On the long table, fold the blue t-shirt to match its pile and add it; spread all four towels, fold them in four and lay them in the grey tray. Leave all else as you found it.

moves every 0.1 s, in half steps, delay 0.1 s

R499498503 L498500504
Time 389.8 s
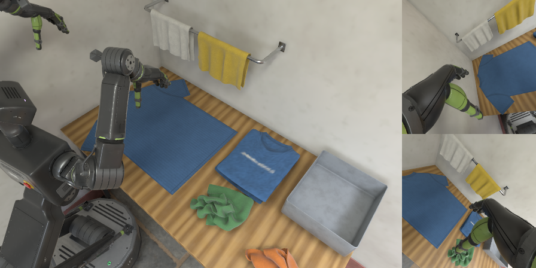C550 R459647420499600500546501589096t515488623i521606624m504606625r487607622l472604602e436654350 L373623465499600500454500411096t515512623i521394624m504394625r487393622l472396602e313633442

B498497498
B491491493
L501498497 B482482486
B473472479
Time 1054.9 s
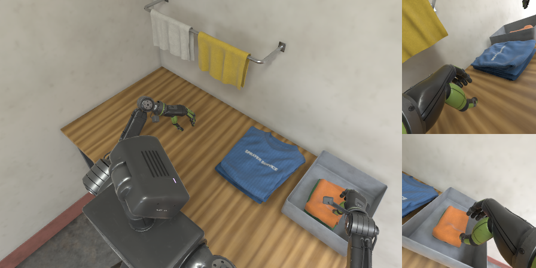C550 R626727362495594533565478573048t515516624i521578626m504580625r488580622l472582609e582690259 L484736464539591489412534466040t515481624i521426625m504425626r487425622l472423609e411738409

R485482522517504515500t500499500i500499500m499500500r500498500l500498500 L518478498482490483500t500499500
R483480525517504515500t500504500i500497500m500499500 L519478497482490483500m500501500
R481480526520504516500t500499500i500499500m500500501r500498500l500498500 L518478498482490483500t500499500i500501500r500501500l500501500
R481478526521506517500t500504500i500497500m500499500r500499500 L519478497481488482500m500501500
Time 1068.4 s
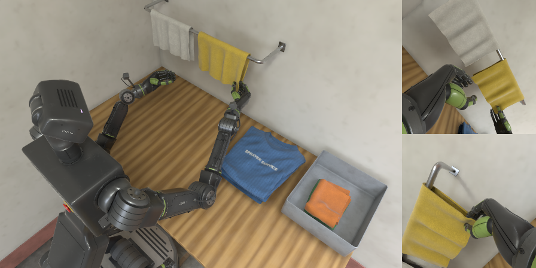C550 R539696489472486595596500528000t515543622i521556625m504556624r487553622l472555609e501728371 L465699506599487489489500401030t515476624i521431625m504430625r488430622l472427609e381751435

Rt502514494i499490497
hold
Rm500497499r500499500l500499500
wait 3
Ri499490496
hold
hold
R493498493498500501500t503514494 L499496503
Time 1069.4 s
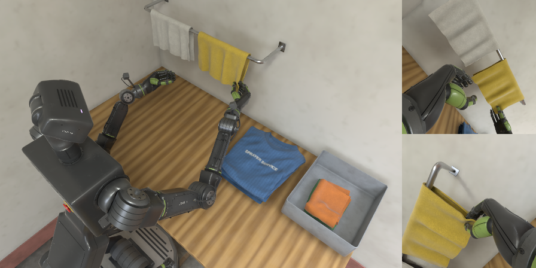C550 R539696489472486595596500528000t514543622i521556625m504555624r487552622l472554609e501728371 L465699506599487489489500401030t515476624i521431625m504430625r488430622l472427609e381751435

R486496485496500505500 L503492508498500501500e494492520
R482496480494500506500 L505490511497502502500e491490530
R481496479493498504500e500510486 L506490513497502502500e493488529
R482494476492498505500e502508484 L507490514497502502500e497486528
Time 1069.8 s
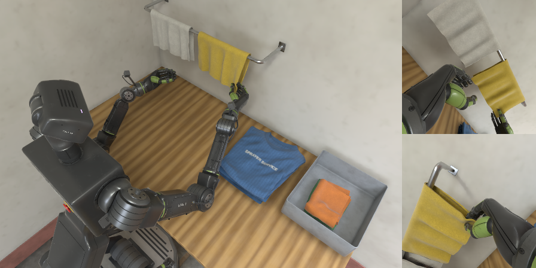C550 R536695485472489595596504529000t514543622i521556625m504555624r487552622l472554609e499731369 L467698508599487489488498401030t515476624i521431625m504430625r488430622l472427609e380749440

R480492473493500507500e497510485 L510488515497502502500e498484530
R477492472491500508500 L510488515495502503500e499484532
R477490472491500508500m500496498 L511488517496502505500e502482532
R477486472491500508500 L513488516494502506500e507482529
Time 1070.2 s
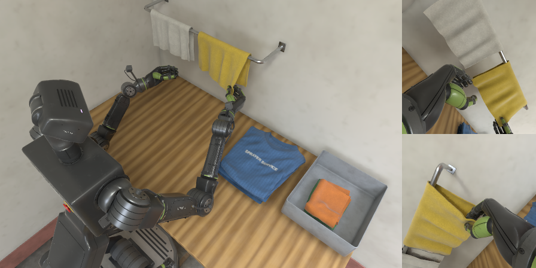C550 R531694480473493596595512528000t514543622i521556625m504555624r487552622l472554609e498733366 L469696512599489487487495401030t515476624i521431625m504430625r488430622l472427609e380746446

R480486473491498508500 L512490514493502504500
R484484475491498508500 L510488512495502503500
R486484478493500507500 L511490510496502505500
R488484482493500504500 L510492508496502505500
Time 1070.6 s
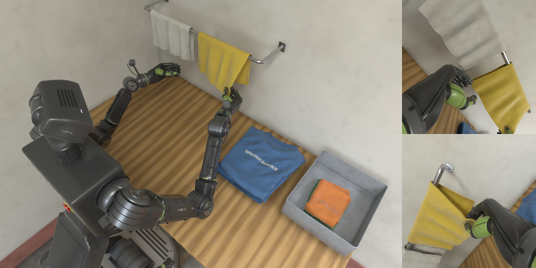C550 R527691475473499596594520527000t514543622i521556625m504555624r487552622l472554609e499734364 L472694516599493486485490402030t515476624i521431625m504430625r488430622l472427609e382743451

R489488483495500503500 L507494507495502503500
R493492490497500502500 L503494505
R497496495
hold
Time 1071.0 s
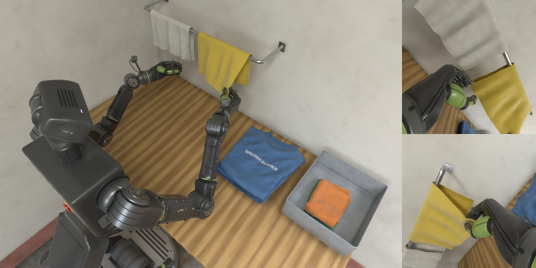C550 R526690473473500596594522526000t514543622i521556625m504555624r487552622l472554609e499733364 L473694517599493485485488402030t515476624i521431625m504430625r488430622l472427609e383741453

hold
hold
hold
L499498496
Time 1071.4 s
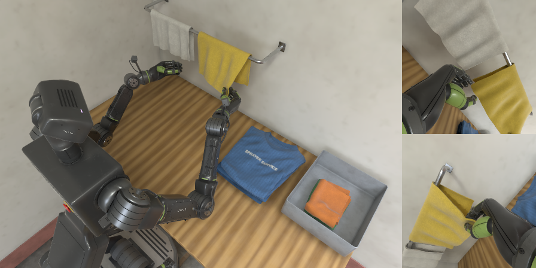C550 R526690473473500596594522527000t514543622i521556625m504555624r487552622l472554609e499733364 L473694517599493485485488402030t515476624i521431625m504430625r488430622l472427609e383741453

hold
hold
hold
hold
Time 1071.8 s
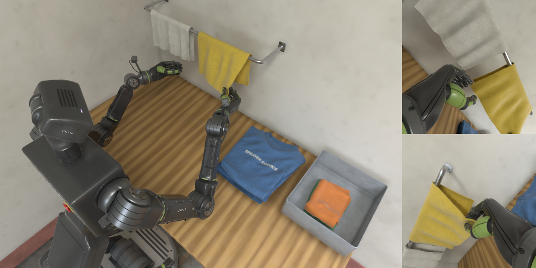C550 R526690473473500596594522527000t514543622i521556625m504555624r487552622l472554609e499733364 L473694516599493485485488402030t515476624i521431625m504430625r488430622l472427609e383741453

hold
hold
hold
hold
L503502501502500499500m500501500l500501500
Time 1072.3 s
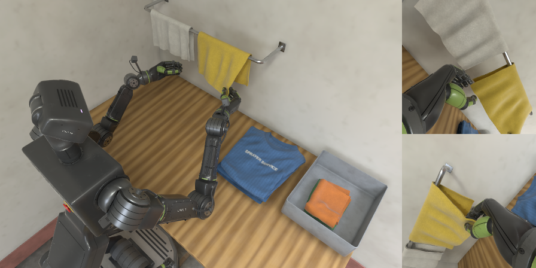C550 R526690473473500596594522527000t514543622i521556625m504555624r487552622l472554609e499733364 L473694517599493485485488402030t515476624i521431625m504430625r488430622l472427609e383741453

L507510503503500498500t500499500r500501500
L509514506503498498500i500501500
L510514508503498498500r500501500l501501500
L513514508505498497500m500501500
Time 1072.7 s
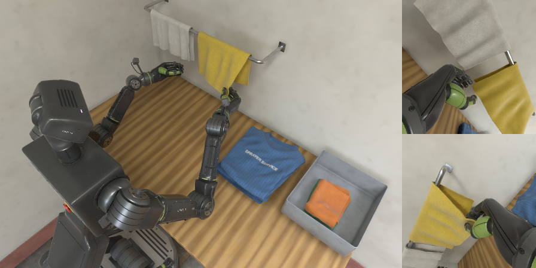C550 R526690473473500596594522527000t514543622i521556625m504555624r487552622l472554609e499733364 L475697518599492486485491402029t515475624i521431625m504431625r488431622l472429609e383741452

L515514509507498496500t500499500r500501500l500501500
L517516511507496496500i500501500
L518516512504496495500r500501500l500501500
L520514513504498495500m500501500
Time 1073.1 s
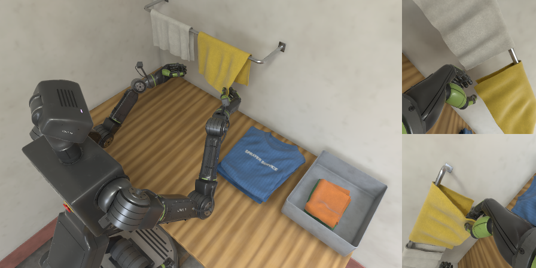C550 R526690473473500596594522527000t514543622i521556625m504555624r487552622l472554609e499733364 L480701521599489487487495401027t515474624i521432625m504432625r488432622l472429609e385741452

L522512515505498497500m500501500r500501500l500501500
L520510513503498498500t500495499i500502500
L520508513503498498500t500499500i500501500l500501500
L519506511503498498500t500495499i500502500m500501500
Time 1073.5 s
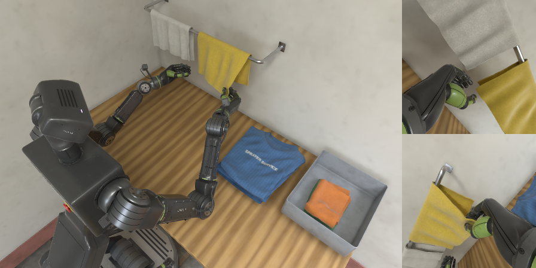C550 R526690473473500596594522527000t514543622i521556625m504555624r487552622l472554609e499733364 L484703524599488488488498401023t515471624i521433625m504433625r488432621l472430609e387739454

L515504509t500502500i500500501
L514502507502498499500i500499500
L513502506501498497500i500499500
L507498503
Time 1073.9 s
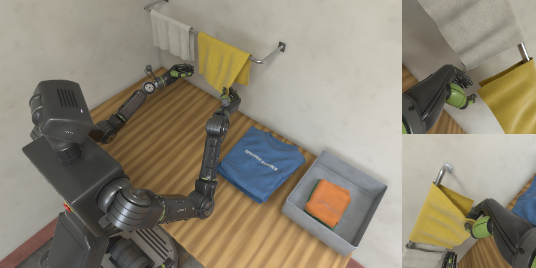C550 R526690473473500596594522527000t514543622i521556625m504555624r487552622l472554609e499733364 L488705526598486489489500401025t515473624i521433626m504433625r488433621l472431609e389737455

hold
hold
L499498498
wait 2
L503496498
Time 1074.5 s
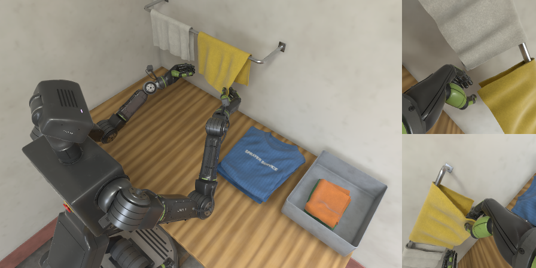C550 R526690473473500596594522527000t514543622i521556625m504555624r487552622l472554609e499733364 L488705527598486489489500401025t515473624i521433626m504433625r488433621l472431609e389737456

L512494500
L518492498503500501500e508486512
L517492496e506486513
L514490496e508490509
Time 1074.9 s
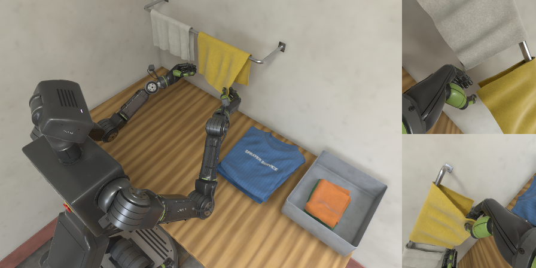C550 R527690473473500596594522527000t514543622i521556625m504555624r487552622l472554609e499733364 L491704527598486489489501401025t515473624i521433626m504434625r488433621l472431609e390735457

L517490489e514492503
L517484486e518496495
L518482484e523496492
L517482482
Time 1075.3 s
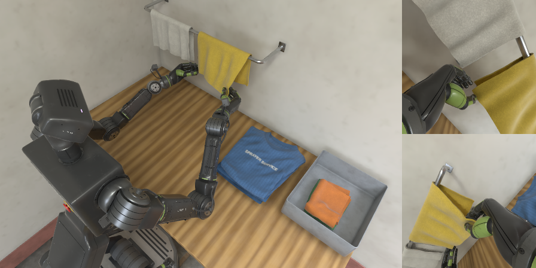C550 R526690473473500596594522527000t514543622i521556625m504555624r487552622l472554609e499734364 L495702525598486489489501401025t515473624i521433626m504434625r488433621l472431609e394734456

L513482484
L512484485
L510486486
L508490487
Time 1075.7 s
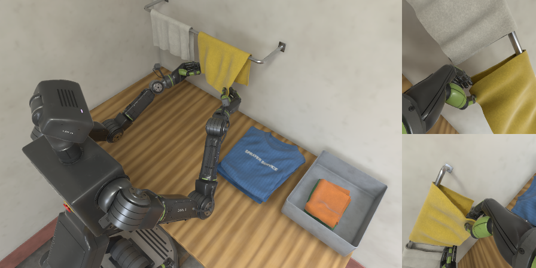C550 R526690473473500596594522527000t514543622i521556625m504555624r487552622l472554609e499733364 L498699522598486489489501401025t515473624i521433626m504434625r488433621l472431609e398734454

L507490488
hold
hold
hold
